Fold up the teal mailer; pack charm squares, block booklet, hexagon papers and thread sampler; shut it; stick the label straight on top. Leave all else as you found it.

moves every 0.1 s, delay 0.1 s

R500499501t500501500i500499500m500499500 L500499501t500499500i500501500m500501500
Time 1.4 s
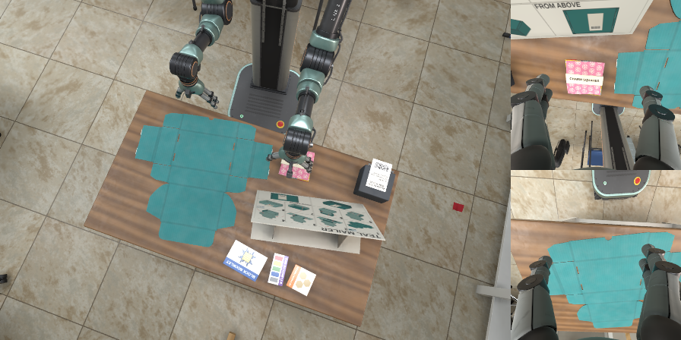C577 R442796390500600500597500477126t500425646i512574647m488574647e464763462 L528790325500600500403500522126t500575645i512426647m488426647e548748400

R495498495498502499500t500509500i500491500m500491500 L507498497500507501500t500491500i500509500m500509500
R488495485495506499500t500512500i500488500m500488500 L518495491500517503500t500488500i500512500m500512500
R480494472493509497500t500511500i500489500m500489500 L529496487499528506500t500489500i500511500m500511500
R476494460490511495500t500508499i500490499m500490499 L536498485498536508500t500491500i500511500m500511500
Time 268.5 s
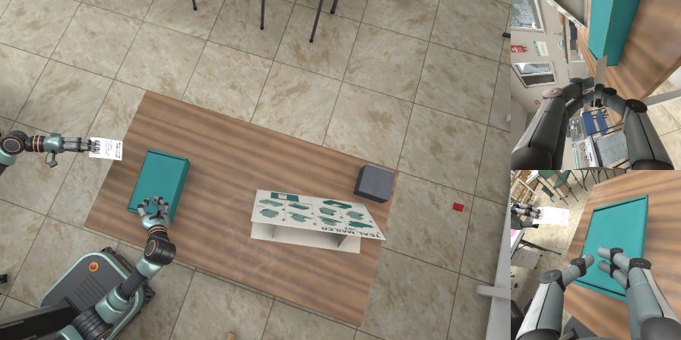C577 R412795295468560573587550497004t500489645i512510646m488510646e376775196 L354794338592538502462592501000t500506645i512492646m488493646e250789277

R534498522489515508500 L551496467500508506500
R526498519492512504500 L549495465501509506500
R515498512495507501500 L549494462501509506500
R505498504 L546495463500509505500
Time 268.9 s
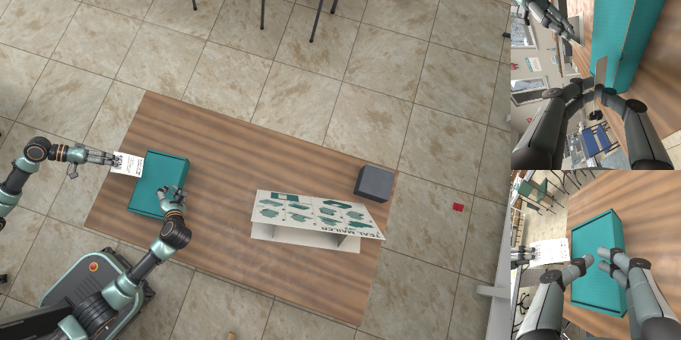C577 R424794303474567570580556477004t500489645i512510646m488510646e383759205 L376793324588546491455589507000t500506645i512492646m488493646e273786271

R499499500500501499500 L540496465500509504500
R499498499 L533498470500508502500
L522499479499505501500
L513499487
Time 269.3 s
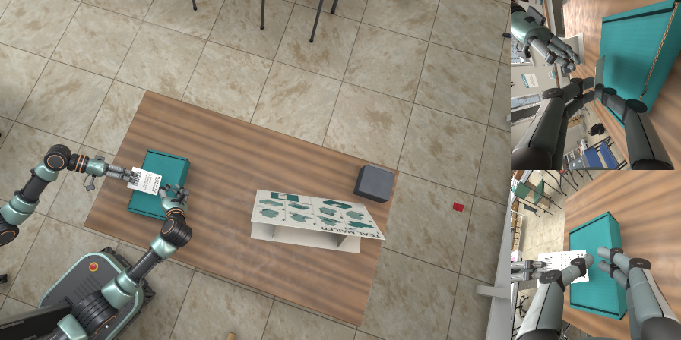C577 R425795303475567570580555476004t500489645i512510646m488510646e383759206 L390793311585549481452587512000t500506645i512492646m488493646e286782267

L505500494500501500500
L501500498500501500500
hold
hold
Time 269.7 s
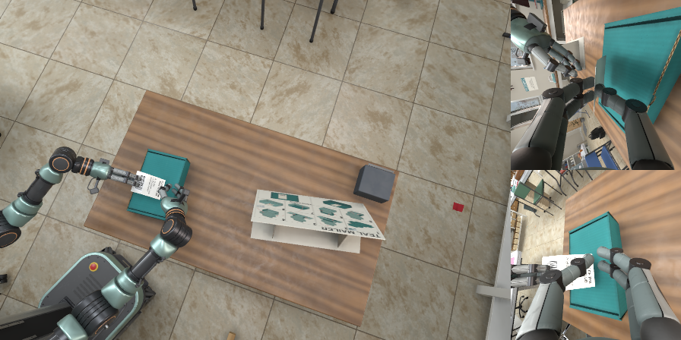C577 R425794303475567570580555476004t500489645i512510646m488510646e383759206 L392793309584550480452587512000t500506645i512492646m488493646e287781266

hold
L498498499
R498498499
R497498499
R497498499
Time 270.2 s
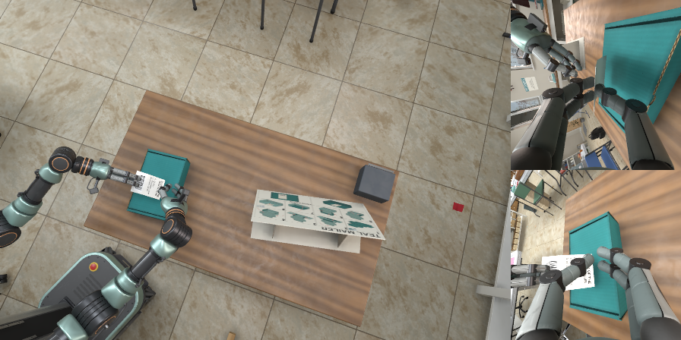C577 R425794303475567570580555476004t500489645i512510646m488510646e383760205 L392793309585550480452587512000t500506645i512492646m488493646e287781266

hold
hold
R490506501 L503512499502501503500
R482514502 L506524499504502507500
R478518503 L505527498504502509500
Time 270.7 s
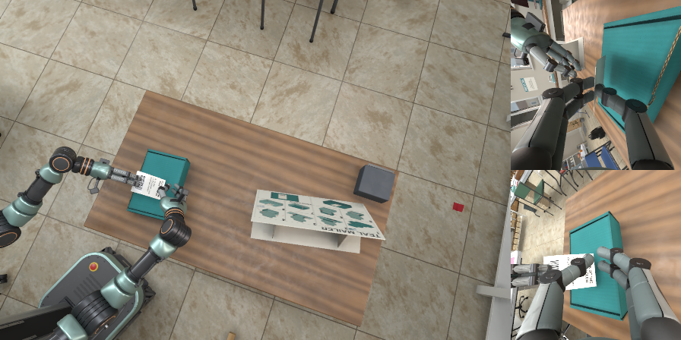C577 R422796304475567570580555476004t500489645i512510646m488510646e380763205 L393797309583552480449585514000t500506645i512492646m488493646e289780266

R479519503 L502526499504502509500
R482519503 L499522500503501509500
R487520502 L497517500502500509500
R492519500 L497509499502500506500
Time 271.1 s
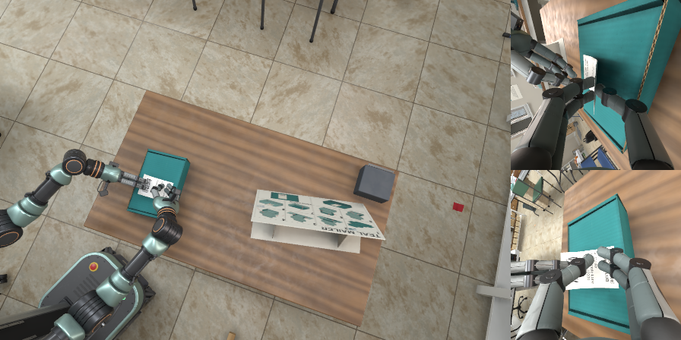C577 R414805306475567570580555476004t500489645i512510646m488510646e375768205 L393808309574564481439577519000t500506645i512492646m488493646e291778267

R497517499
R499511499
R499508498
Rm500505502
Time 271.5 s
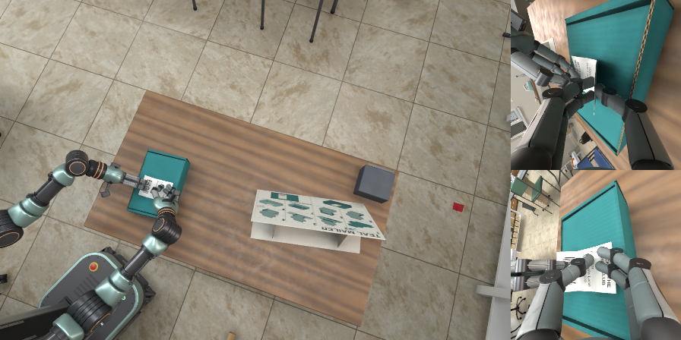C577 R414810306475567570580555476001t500489645i512510646m488505645e375768205 L393809309572567482436574520000t500505645i512492646m488493646e292777266

R497505499m500507503
R497499499m500509503
R495492499m500510504
R485491502m500509503
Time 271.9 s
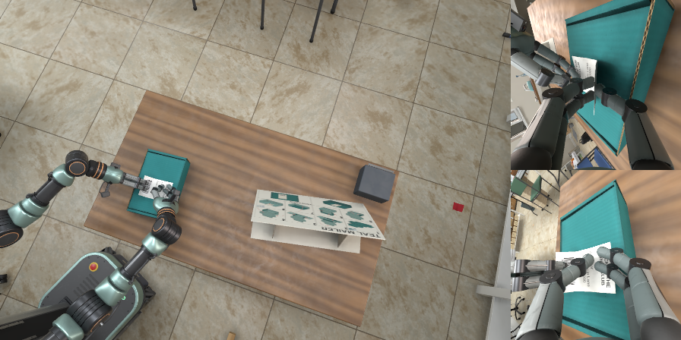C577 R413809306475567570580555476002t500489645i512510646m488507646e375768205 L393809309572567482436574520000t500505645i512492646m488493646e292777266

R475492504
R475495504m500499499
R485498502m500497499
R493505501m500496499
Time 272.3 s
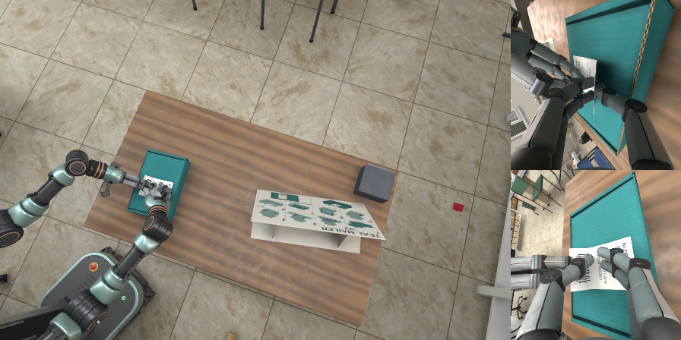C577 R405807308475567570580555476005t500489645i512510646m488513648e369773205 L393809309572567482436574520000t500505645i512492646m488493646e292777266

R498512500
R500513499
R499513498
Rm500507502
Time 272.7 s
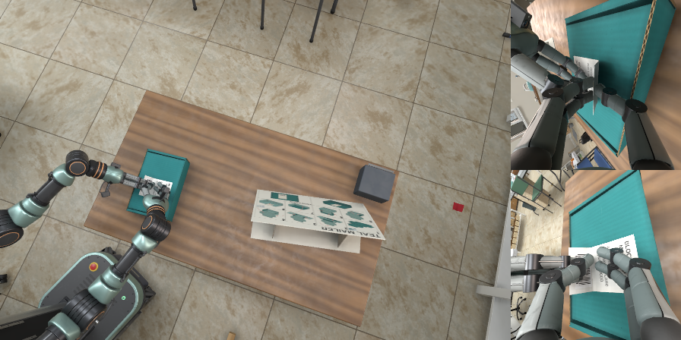C577 R405810308475567570580555476001t500489645i512510646m488504644e369773205 L393809309572567482436574520000t500506645i512492646m488493646e292777266

Rm500510503
R496509499m500512504
Rm500514505
Rm500515505
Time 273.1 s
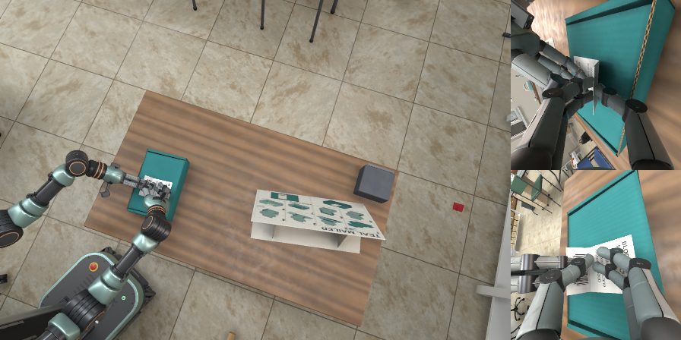C577 R405811308476567570581554476000t500489645i512510646m488502643e369773205 L393809309572567482436574520000t500506645i512492646m488493646e292777267

R496511499m500517506 L499499500
R496514499m500518506 Lt500494498i500506497m500505498
Rm500520506 Lt500498499i500502499m500502499
Rm500522506 Lt500501500i500499500m500499500
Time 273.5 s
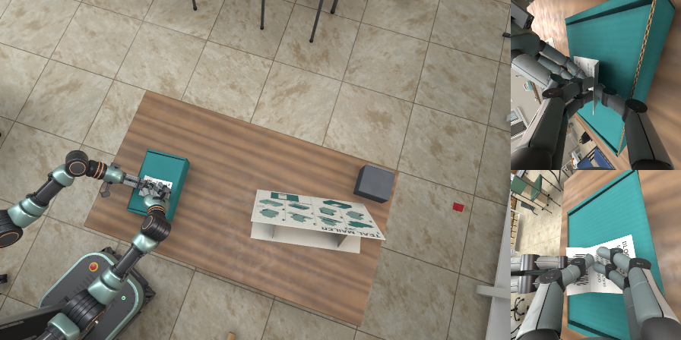C577 R405811308476567570581554476000t500489645i512510646m488502644e369772205 L393809309572567482436574520000t500506646i512492646m488493646e292777267

Rm500523507 Lt500502500i500498500m500498500
Rm500525507 Lt500503499i500496500m500496500
Rm500526507 Lt500504499i500495500m500495500
Rm500528508 Lt500508499i500495500m500494500
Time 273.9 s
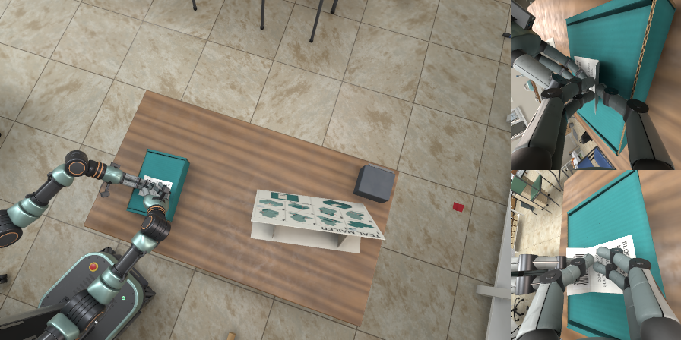C577 R405811308476567570581554476000t500489645i512510646m488503644e369772206 L393809309572567482436574520002t500510646i512490646m488491646e292777267

Rm500529508 Lt500508499
Rm500530508 Lt500507500
Rm500531508 Lt500504500i500497501
Rm500533508 L500499501
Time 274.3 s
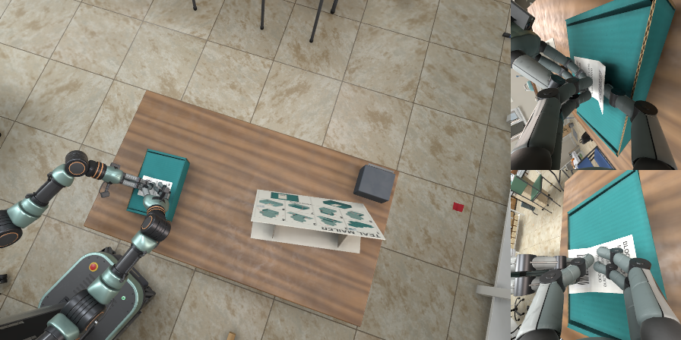C577 R405810308476567570581554476001t500489645i512510646m488503644e369772206 L393809309572567482436574520015t500519645i512487646m488486646e292777267

Rm500534508 L500497501i500496501
Rm500535508 L499495501t500499499i500496501
Rm500536508 L496494502t500498499
Rm500538508 L493495503t500497499
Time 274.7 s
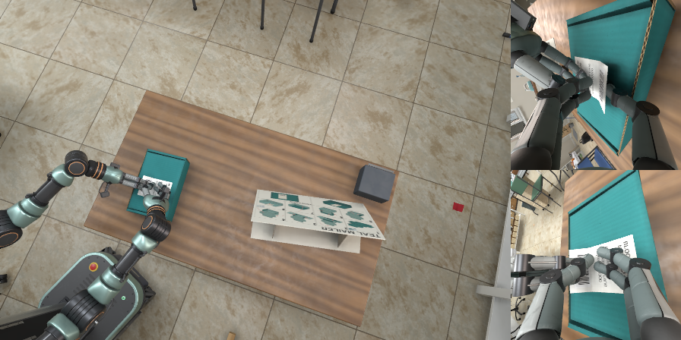C577 R405810308475567570580555476001t500489645i512510646m488504644e369772206 L393808309572567482436574520017t500520646i512488646m488486646e292777267

Rm500539508 L490494503t500496499i500494502
Rm500540508 L488494504t500495499
Rm500542507 L485493505t500494498
Rm500543507 L484492506t500493498
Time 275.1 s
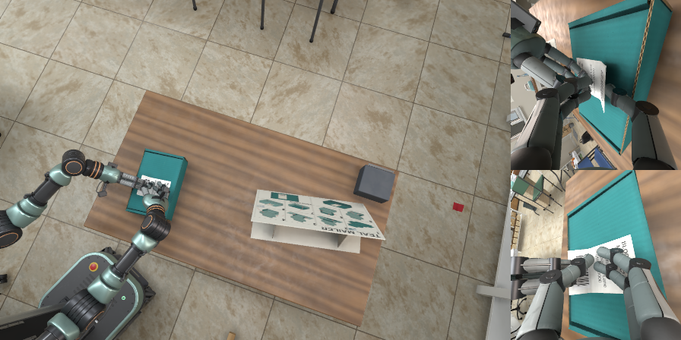C577 R404810309475566571580555477001t500489645i512510646m488503644e369772206 L390807309573566482437575520019t500520647i512483647m488486646e290779266

Rm500545507 L487493505t500492497i500501499
R502515494m500546507 Li500503499
Rm500547507 Lt500492496
Rm500548507 Lt500492496
